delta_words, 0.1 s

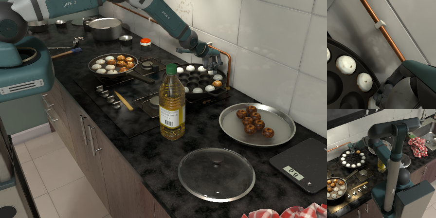R 208 622 1242, 25 97 -2, 73 -17 66, 0, tips 21 44 80, 17 48 125, 6 44 74. Base. Camera 708, -2 55 84, 100 3 0

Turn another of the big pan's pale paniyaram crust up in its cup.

R down 15 tipaway 0t500500500i499500500m500500500 B500500500
